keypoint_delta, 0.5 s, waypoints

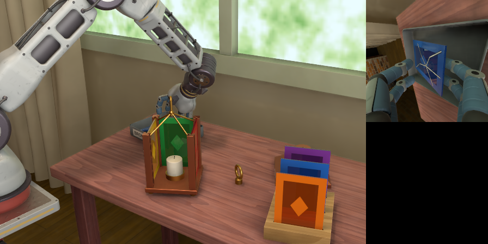R -69 586 1371, -43 77 48, 52 64 -57, 51, tips 18 -33 147, 18 34 147, -18 34 147, -18 -33 146. Base. Camera 658, -2 40 92, 100 4 0

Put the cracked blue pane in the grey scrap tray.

R481514521534556460543518450t500500500i500499500m500498499r500500500 B500501500
